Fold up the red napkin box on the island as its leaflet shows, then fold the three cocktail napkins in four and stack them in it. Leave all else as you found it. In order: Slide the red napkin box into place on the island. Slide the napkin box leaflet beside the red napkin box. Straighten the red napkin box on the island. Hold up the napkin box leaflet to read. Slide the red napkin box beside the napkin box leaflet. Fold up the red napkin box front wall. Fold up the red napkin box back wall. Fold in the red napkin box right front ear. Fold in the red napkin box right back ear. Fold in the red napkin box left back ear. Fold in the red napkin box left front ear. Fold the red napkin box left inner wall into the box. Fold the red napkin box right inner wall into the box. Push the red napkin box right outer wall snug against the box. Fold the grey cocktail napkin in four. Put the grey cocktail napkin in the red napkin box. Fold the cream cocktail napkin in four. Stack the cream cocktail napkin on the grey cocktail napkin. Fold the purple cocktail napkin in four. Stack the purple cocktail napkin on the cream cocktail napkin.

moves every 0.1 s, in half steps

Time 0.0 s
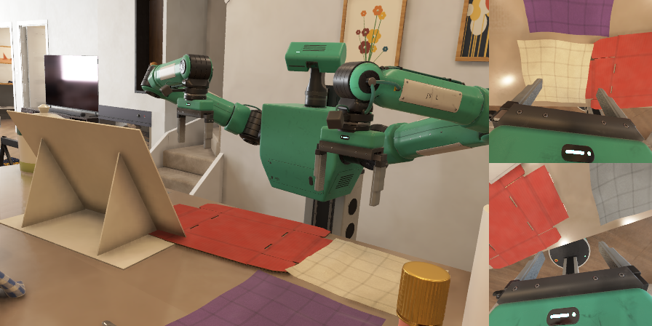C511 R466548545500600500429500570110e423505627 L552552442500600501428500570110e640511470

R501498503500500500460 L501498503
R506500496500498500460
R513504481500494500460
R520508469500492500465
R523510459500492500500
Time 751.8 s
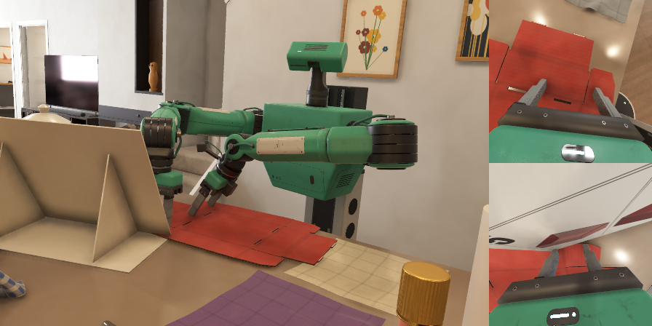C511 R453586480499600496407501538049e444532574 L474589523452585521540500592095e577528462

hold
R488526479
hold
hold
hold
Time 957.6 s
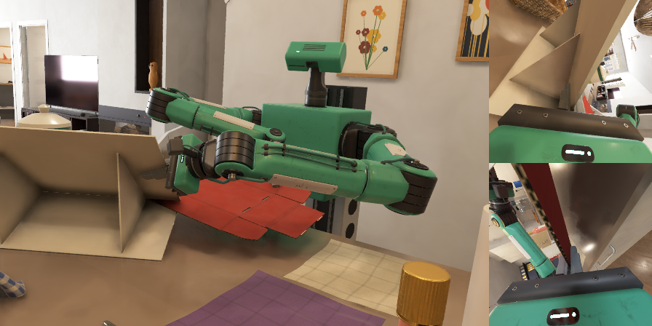C511 R525568517502542409513590542003e437522584 L451550459414530542502421562003e587548458

hold
L497498501
L497498501
L497498501500498500500
hold
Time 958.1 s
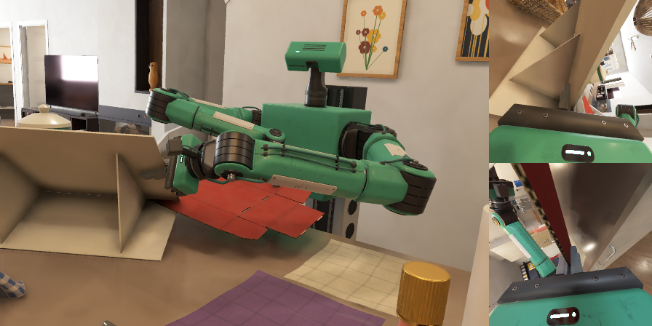C511 R525568517503541409513590541003e436522584 L450550459414530542503421562003e586548459

hold
L499498502
hold
hold
hold
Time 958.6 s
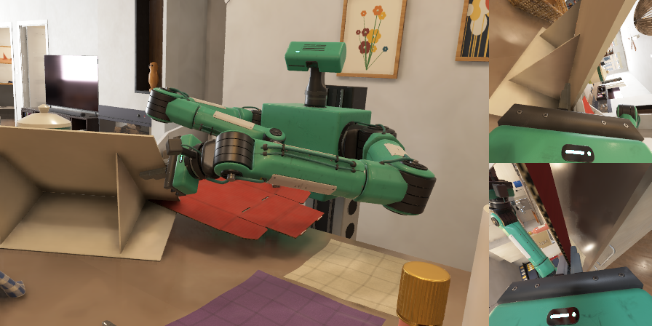C511 R525568517502542409513590542003e437522584 L450550459414530542503422562003e586548459

hold
hold
hold
hold
L497496501503500499500
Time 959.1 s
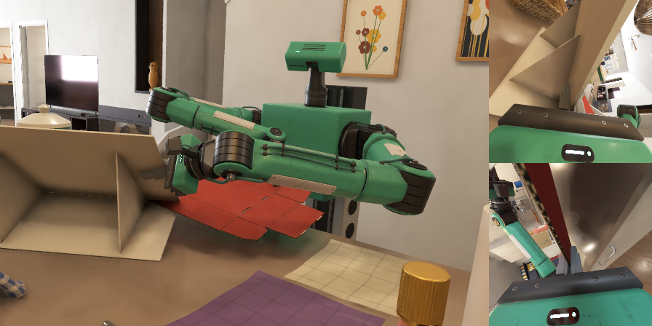C511 R525568517502541409513590541003e437522584 L450550459414530542503422562003e586548459

hold
hold
hold
hold
L497496501
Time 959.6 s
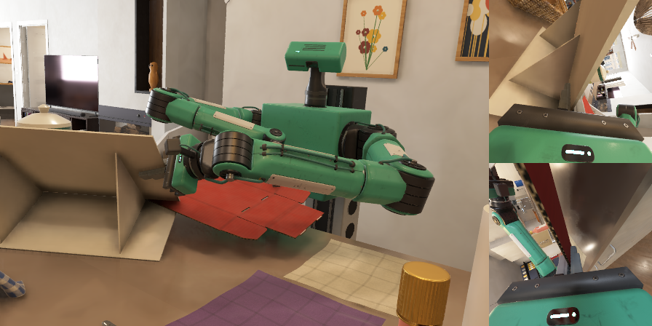C511 R525568517503541409513590541003e436522584 L450550458415530542503421562003e586548459

L497496503500500500500
L497498503
hold
L497496501
hold
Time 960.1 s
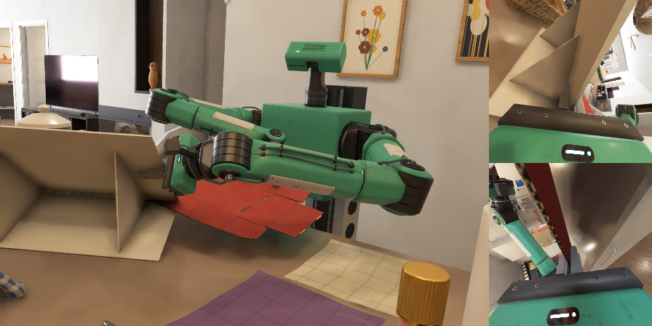C511 R525568517503541409513590541003e436522584 L449550458415530543503422562002e585548459

L497496501
hold
L497496501501500498500
hold
hold
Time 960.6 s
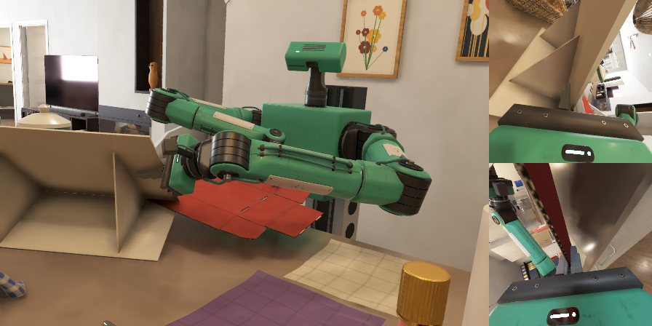C511 R525568517503541409513590541003e436522584 L449550458415530544504421561003e584548459

hold
hold
hold
hold
hold
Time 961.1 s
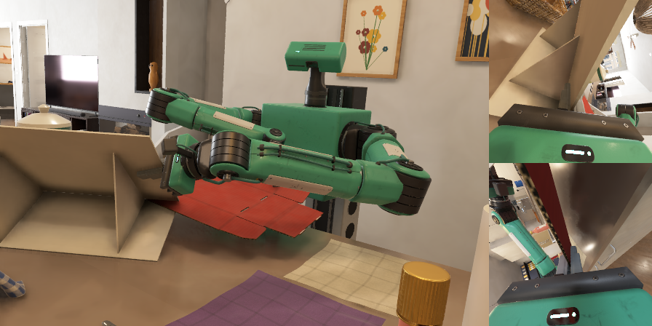C511 R525568517503541409513590541002e436522584 L449550458415530543504421562003e584548459

hold
hold
hold
hold
hold
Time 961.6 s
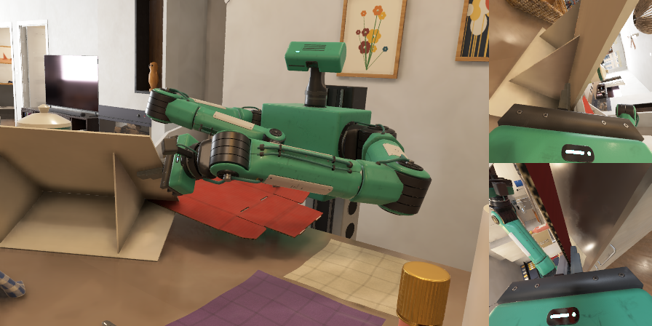C511 R525568517503541409513590541003e436522584 L449550458415530543504421562003e584548459

hold
L499498502
hold
L497496501500500500500
hold
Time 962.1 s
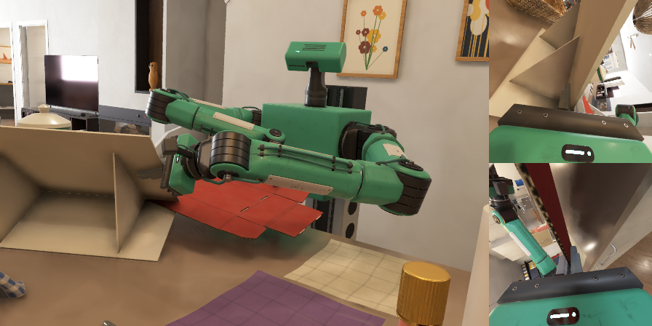C511 R525568517503541409513590541003e436523584 L449550458415530543504422562002e584548459

hold
L497498501
L497498501501502498500
hold
hold
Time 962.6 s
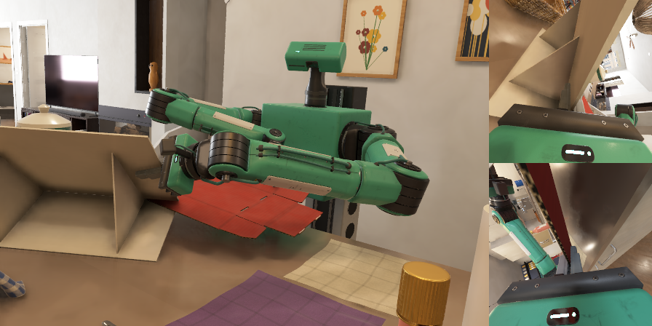C511 R525568517503541409513590541003e436522584 L448550457415530544504421561003e583548459

L499498504
hold
L497498503
hold
L497498501
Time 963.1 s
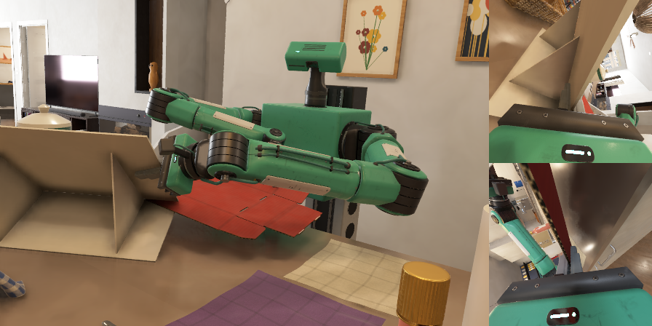C511 R525569517502542409513590542003e437522584 L448550457416530545505421562003e582548459

L497496501500500500500
hold
hold
L499498502
hold
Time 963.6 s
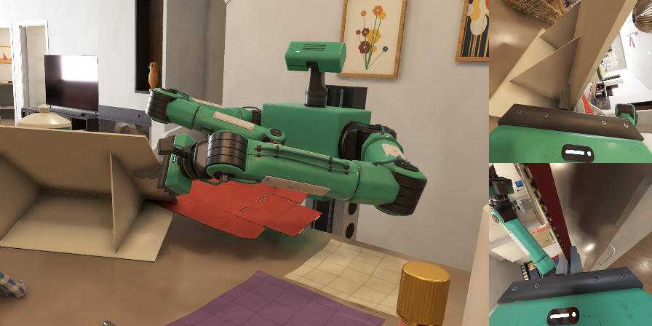C511 R525568517502541409513590541003e436522584 L448550457416530545505421561003e582548459

hold
hold
L499496502
hold
hold
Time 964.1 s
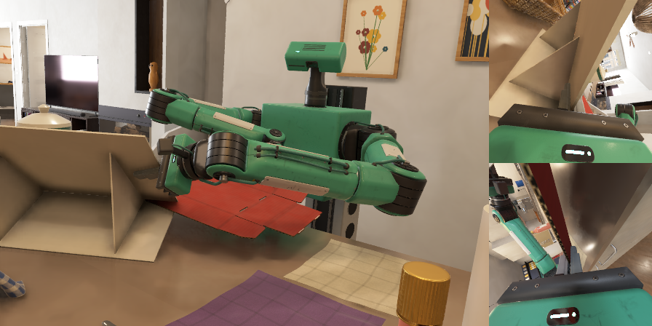C511 R525568517503540408513591540002e436523584 L448550457416529545505422562003e582548459

hold
hold
hold
hold
hold
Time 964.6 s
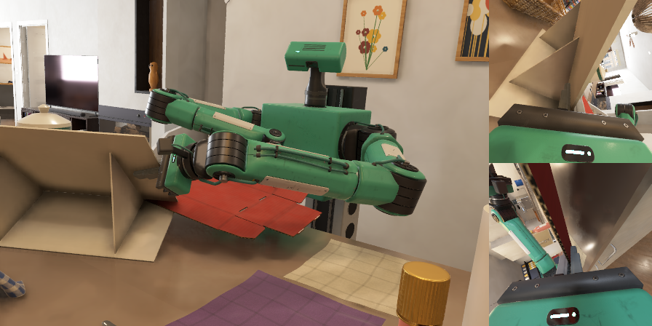C511 R525568517503541409513590541003e436522584 L447550457416530545505422562003e582548459

hold
hold
hold
hold
hold
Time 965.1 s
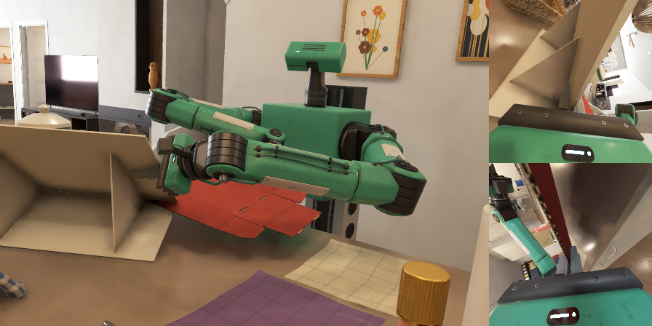C511 R525568517503541409513590541003e436523584 L448550457415529545505422562003e582549459

hold
hold
hold
L501498503
hold
